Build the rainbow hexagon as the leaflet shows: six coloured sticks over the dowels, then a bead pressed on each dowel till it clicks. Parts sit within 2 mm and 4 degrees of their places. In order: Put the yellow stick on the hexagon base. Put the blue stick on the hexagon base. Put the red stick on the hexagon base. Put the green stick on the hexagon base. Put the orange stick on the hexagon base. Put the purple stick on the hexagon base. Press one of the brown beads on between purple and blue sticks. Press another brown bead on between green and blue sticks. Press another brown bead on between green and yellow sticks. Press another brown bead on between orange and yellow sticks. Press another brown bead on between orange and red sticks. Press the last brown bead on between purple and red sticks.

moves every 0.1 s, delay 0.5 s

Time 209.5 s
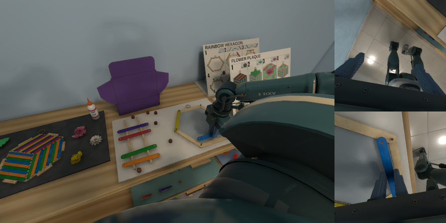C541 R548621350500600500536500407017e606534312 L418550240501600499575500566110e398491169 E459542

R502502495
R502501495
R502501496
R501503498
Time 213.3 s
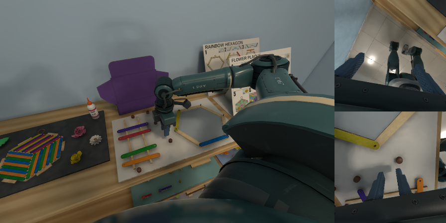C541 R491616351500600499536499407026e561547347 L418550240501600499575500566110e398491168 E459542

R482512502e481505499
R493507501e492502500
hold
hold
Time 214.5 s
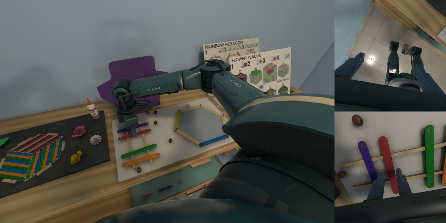C541 R462622353500600500537500407026e535551350 L418549240501600500575500566110e398491168 E459542

hold
hold
R500500500500500501486
hold
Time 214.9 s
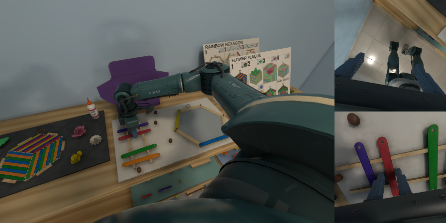C541 R462625353500600500537500407026e535553349 L418549240501600499575500566110e398491168 E459542

hold
hold
R500499500
R500494500500500499494
R501487501500501500500
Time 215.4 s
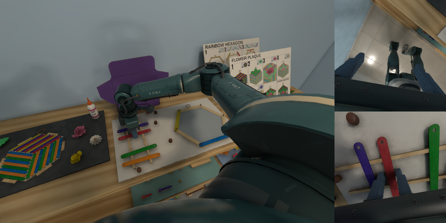C541 R462625353500600500537500407021e535553349 L418550240501600499575500566110e398491168 E459542

R507482503500504500500
R517482508501508500500
R530486513501511499500
R540491518501513499500
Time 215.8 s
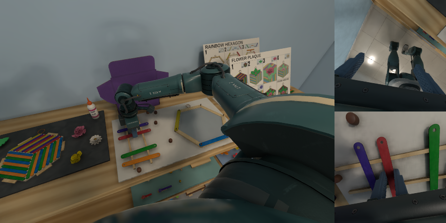C541 R462625353500600500537500407017e535553349 L418549240501600499575500566110e398491168 E459542

R546496520501514500500
R548499522501514500500
R550500522501514500500
R549500522501515499500
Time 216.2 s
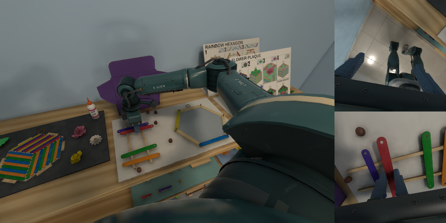C541 R469618356500600501528501404017e543549350 L418550240501600500575500566110e398491168 E459542

R549501522501515499500
R549501522501514500500
R549500522501514500500
R550500522501514499500
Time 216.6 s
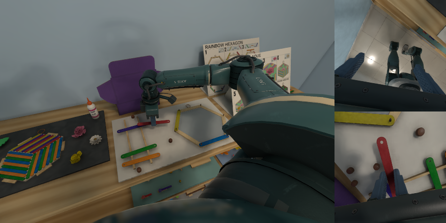C541 R488616365500600503508503400017e560547347 L418549240501600500575500566110e398491168 E459542

R550500522501514499500
R549500522502514500500
R550500523502515500500
R550500522501514500500
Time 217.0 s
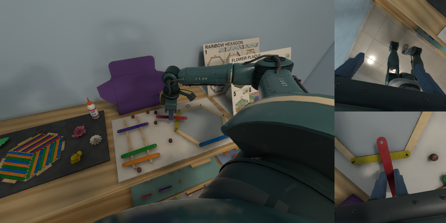C541 R509617374501600504487504401017e575545341 L418549240501600500575500566110e398491168 E459542

R549500522501514499500
R548500522502514499500
R547502522502514500500
R544503520501514500500
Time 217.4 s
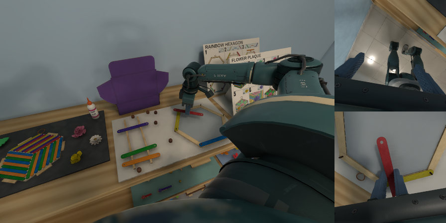C541 R530617384503600506467506406017e585543335 L418549240501600500575500566110e398491168 E459542

R534506515501512500500
R524509510501510499500
R513507505501506499500
hold
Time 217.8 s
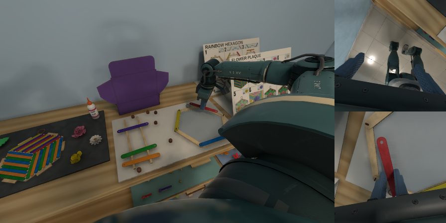C541 R550617393504600506449508415017e590541331 L418549240501600500575500566110e398491168 E459542

hold
R500500500
hold
hold
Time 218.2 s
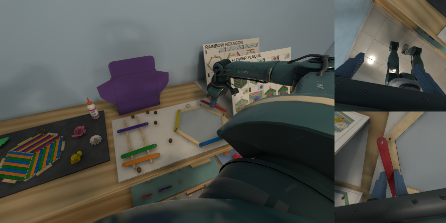C541 R560619397506600507437509423017e591541330 L418549240501600500575500566110e398491168 E459542

hold
R498501498499500501500
R497502496497500502500
R496502495497500503500
R496502495497500503500
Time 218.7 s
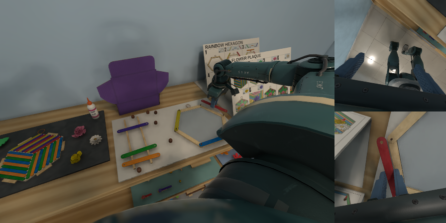C541 R561620397506600507437509423017e591541330 L418549240501600499575500566110e398491168 E459542

R496503495497500503500
R496503495497500502500
R497503496498500502500
R498503498
R500505499
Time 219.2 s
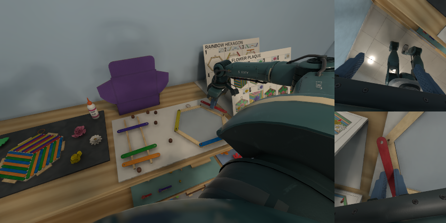C541 R560620396503600504437505423017e591541330 L418549240501600499575500566110e398491168 E459542

R500506500
R500506500
R500506500
R500506500
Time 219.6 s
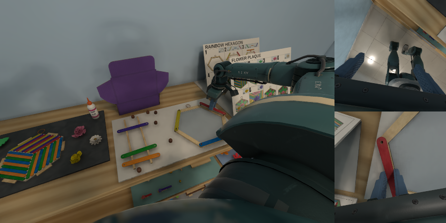C541 R558621394500600500437500423017e590541331 L418549240501600499575500566110e398491168 E459542

R500504500
hold
hold
R500500500500500500510
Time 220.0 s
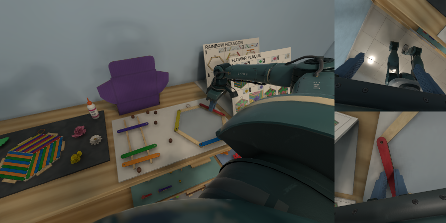C541 R558624394500600500437500423017e590542331 L418549240501600499575500566110e398491168 E459542

R500500500500500500509
hold
hold
R500498500
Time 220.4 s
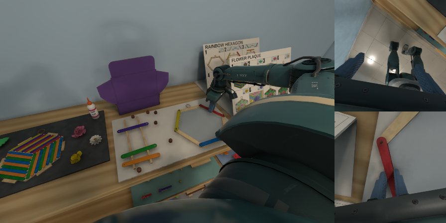C541 R558625394500600500437500423017e590542331 L418549240501600500575500566110e398491168 E459542

R500493500
R498487499500499500500
R492482494500495500500
R483482488500491500500
R472486480500488500500
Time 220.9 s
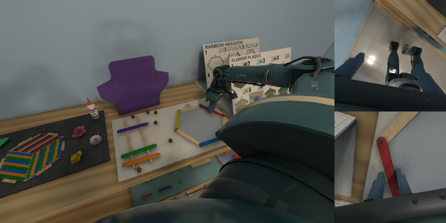C541 R558625394500600500437500423026e590542331 L418549240501600499575500566110e398491168 E459542

R463492474499487500500
R458497471499486500500
R456499469500485500500
R456500469500485500500e493501507
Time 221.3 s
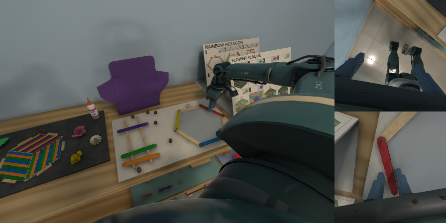C541 R556620392500600500440500420026e592541330 L418549240501600499575500566110e398491168 E459542

R456500468500486500500e489502510
R456500469499486500500e486502513
R456500469499486500500
R456499469500485500500
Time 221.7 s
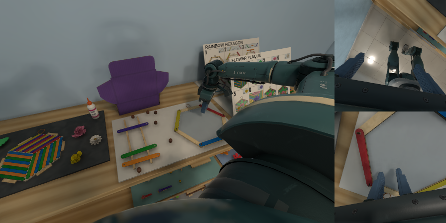C541 R541617382500600500457500410026e591541330 L418549240501600499575500566110e398491168 E459542

R456500468500485500500
R456500469500486500500
R456500469500486500500
R456500469500485500500
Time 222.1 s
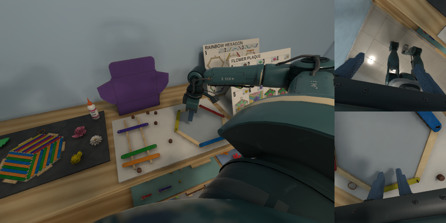C541 R522617369500600500476500403026e585542335 L418550240501600499575500566110e398491169 E459542

R456500468499485500500e462507516
R456500469499486500500e459505515
R456500470500486500500e456505513
R458503471500486500500
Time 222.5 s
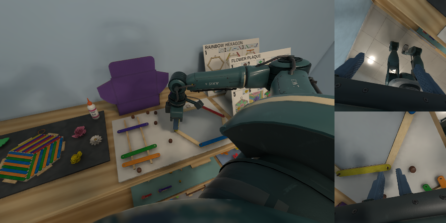C541 R504617356500600500497500400026e574546342 L418550240501600499575500566110e398491169 E459542

R462506473500486501500
R471511479500488501500
R481512486500491501500
R491508494500495500500
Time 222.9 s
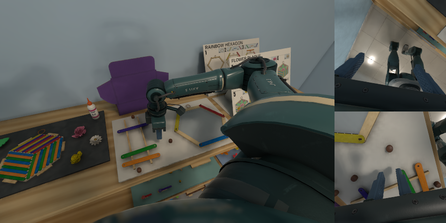C541 R485617342500600500518500402026e557548348 L418550240501600499575500566110e398491168 E459542

R497503498
hold
hold
R500504500
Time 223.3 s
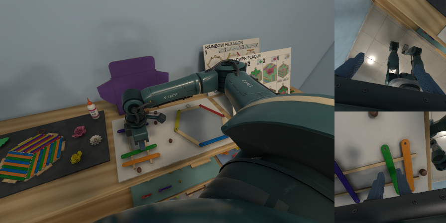C541 R471620332500600500536500407026e543552349 L418550240501600500575500566110e398491169 E459542

R500508501
R500510501
R500509501
R500506500
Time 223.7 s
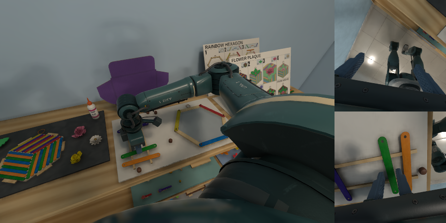C541 R470621331500600500538500408026e542553349 L418550240501600499575500566110e398491169 E459542

R500503500
hold
R500501500
R500500499500500500486
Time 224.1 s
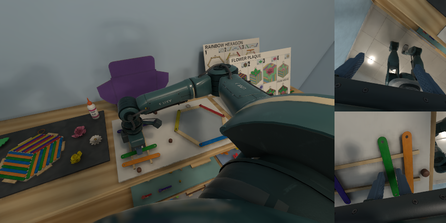C541 R470624332500600500538500408026e542554349 L418550240501600499575500566110e398491168 E459542

hold
R500500500
hold
R500499500
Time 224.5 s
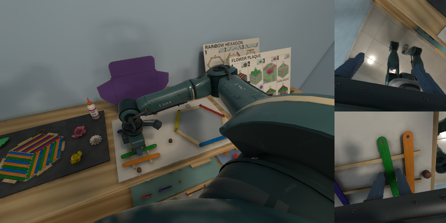C541 R470625332500600500538500408026e541555349 L418550240501600500575500566110e398491168 E459542

R500494500500500500494
R501487501500501500500
R507483503500505500500
R514482505500511500500
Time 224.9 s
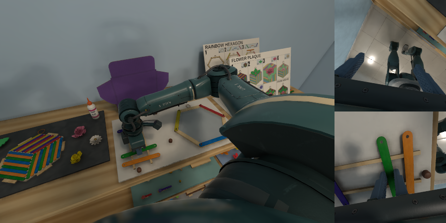C541 R470625332500600500538500408017e541555349 L418550240501600500575500566110e398491168 E459542

R524485509500516500500
R532490512500519500500
R537496515500520500500
R539499515499520500500
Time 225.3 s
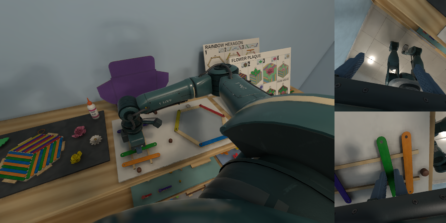C541 R470622332500600500537500407017e542554349 L418550240501600499575500566110e398491168 E459542

R540501515499520500500
R540501516500520500500
R539500516500520499500
R539500516500521499500
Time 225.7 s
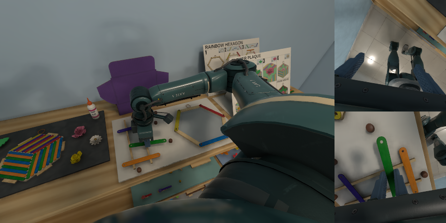C541 R483616337499600500511500401017e557550348 L418550240501600500575500566110e398491168 E459542

R539500515500521500500
R540501515500520500500
R538502515500520500500
R536504514500520499500
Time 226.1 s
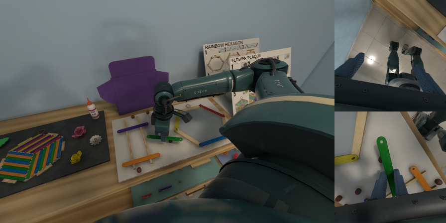C541 R500617344500600500482500402017e574547342 L418550240501600500575500566110e398491168 E459542

R528508511500517499500
R520510507500514500500
R510507504500508500500
R504503502
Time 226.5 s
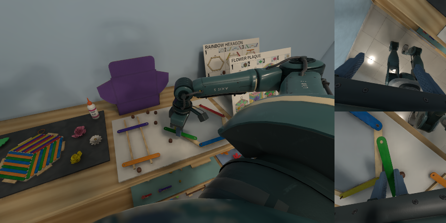C541 R514617349499600500458500409017e584544336 L418550240501600500575500566110e398491168 E459542

hold
hold
R499500499
R498501498
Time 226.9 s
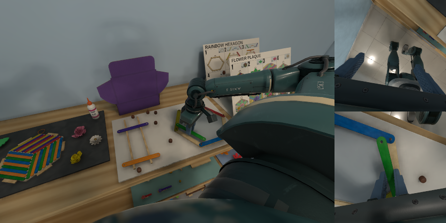C541 R525620353500600500437500422017e592541329 L418550240501600500575500566110e398491168 E459542

R497501497
R496502496
R496502496
R496502495500501500500
R496501496
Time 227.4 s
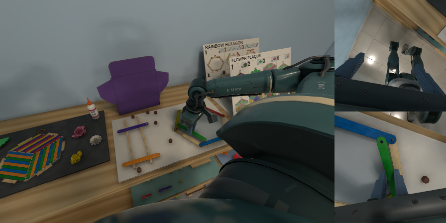C541 R525620353500600500437500422017e592541330 L418550240501600500575500566110e398491168 E459542

R496501496
R497502496
R498503497
R499504499
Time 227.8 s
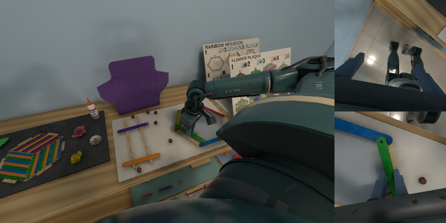C541 R523621352500600500437500422017e591541330 L418550240501600499575500566110e398491168 E459542

R500505500
R500506500
R500506500
R500505500
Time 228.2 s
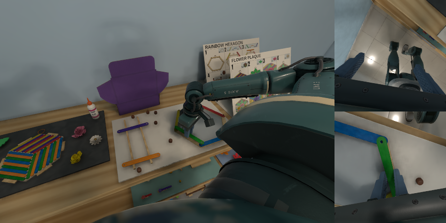C541 R522622350500600500437500423017e590542331 L418550240501600499575500566110e398491168 E459542

R500503500
hold
hold
R500501500500500500510
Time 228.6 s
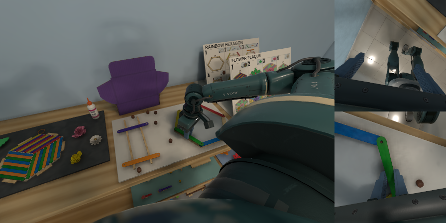C541 R522624350500600500437500423017e589543332 L418550240501600499575500566110e398491168 E459542

R500501500500500500509
hold
hold
R500498500
R500493500
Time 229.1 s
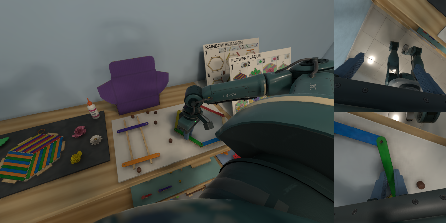C541 R521625350500600500437500423017e589543332 L418550240501600500575500566110e398491169 E459542

R499487500500499500500
R494483497500495500500
R487483493500489500500
R478487487500484500500
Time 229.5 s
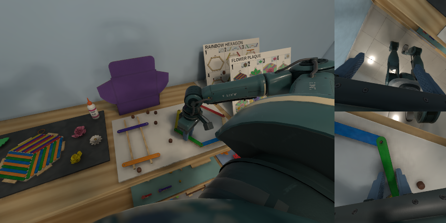C541 R521625350500600500437500423026e589543332 L418550240501600499575500566110e398491168 E459542

R471492484500482500500e481503516
R467497482500481500500
R465499481500481500500
R466500479500481500500
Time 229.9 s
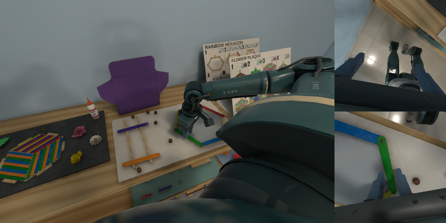C541 R519619348500600500443500418026e589542332 L418550240501600500575500566110e398491169 E459542

R465500480500481500500
R465500480500481500500
R465500480500481500500
R465500480500481500500
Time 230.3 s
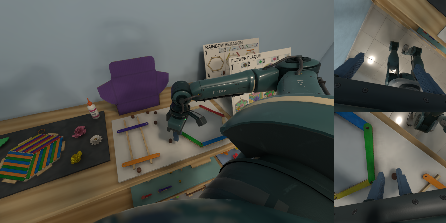C541 R506617341500600500466500406026e579545339 L418550240501600499575500566110e398491169 E459542

R465500480500481501500
R466502481500481501500
R469505483500482500500e462504506
R476510486500484500500
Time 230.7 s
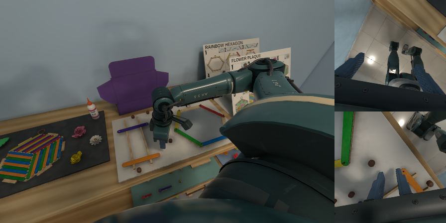C541 R492617333500600500493500400026e564549346 L418550240501600499575500566110e398491168 E459542

R483512491500487500500
R492509496500492500500
R498504499
hold
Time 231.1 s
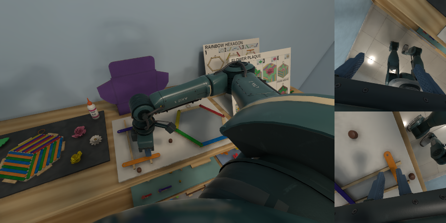C541 R478618325500600500520500402026e548552349 L418550240501600499575500566110e398491169 E459542

hold
R500503499
R501507499
R501510499
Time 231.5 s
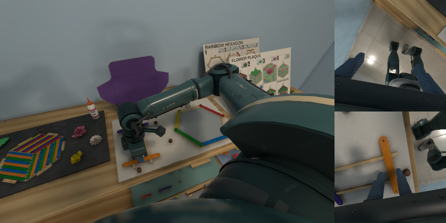C541 R473621322500600500533500405026e542553349 L418550240501600499575500566110e398491168 E459542

R500510500
R500507500
R500503501500501501500
hold
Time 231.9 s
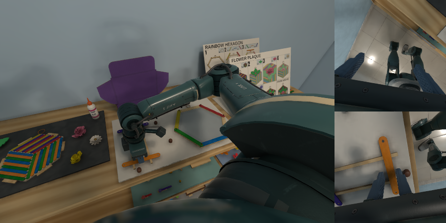C541 R473623322500600500533500405026e542554349 L418550240501600500575500566110e398491168 E459542

R500500500500500500500
hold
R500500500500500500486
R500500500
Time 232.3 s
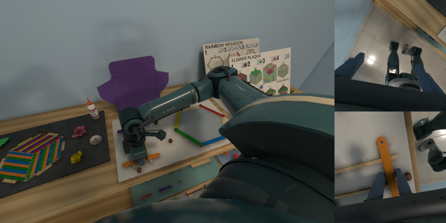C541 R473626322500600500532500405026e542555349 L418550240501600500575500566110e398491168 E459542

hold
hold
R500497500
R500491500500500500494
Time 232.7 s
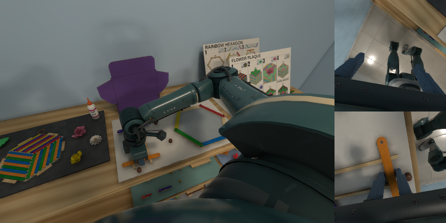C541 R473626322500600500532500405021e542556349 L418550240501600500575500566110e398491168 E459542

R502484504
R507481511
R515483521
R522488531
R527493539500499500500
